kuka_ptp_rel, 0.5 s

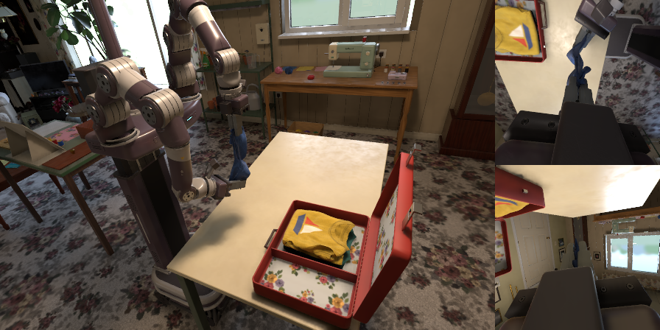R joints 7 51 54 85 -66 -72 165, 417 -41 177, 44 82 -37, -89 44 -9, 8. L joints -30 24 12 96 0 48 -68, 416 -17 376, -1 0 -100, -99 14 1, 6. Torso joints 842. Base. Camera 854 -727 770, -42 73 -54, 89 44 -11

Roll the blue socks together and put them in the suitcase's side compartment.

R: PTP_REL {A1 1.57, A2 8.62, A3 -0.13, A4 -7.61, A5 -3.56, A6 -11.72, A7 -0.53}
R: GRIP(0.0)
L: PTP_REL {A1 -2.91, A2 1.05, A3 -1.77, A4 0.31, A5 -0.28, A6 0.36, A7 -9.63}
L: GRIP(4.1)
SET_torso({t1 -1.0})
